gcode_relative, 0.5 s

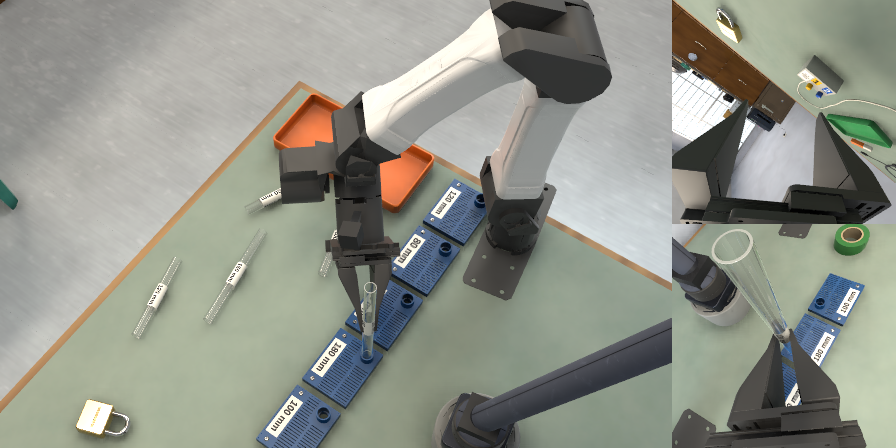R 165 -52 99, -39 69 -61, 87 50 0, 13. L 289 319 103, 78 -17 -60, -12 90 -42, 75. Camera -9 373 1075, 23 -46 -85, -90 -43 -1

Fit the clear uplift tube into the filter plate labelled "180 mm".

T1 G91 G1 X0.5 Y0.3 Z-2.7 A-0.2 B0.4 C-0.3 S2.8
